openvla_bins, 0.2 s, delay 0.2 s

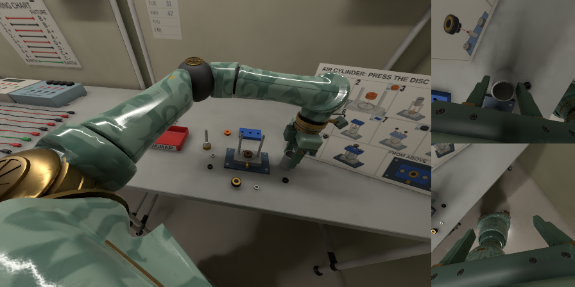R 399 80 109, 0 72 69, 75 46 -48, 110. L 237 44 458, -1 72 69, -17 68 -71, 51. Base. Head 42 44. Camera 396, 0 -72 -69

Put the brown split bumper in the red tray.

128 128 128 128 128 128 255 128 121 121 128 128 128 117 128 128 128 128 128
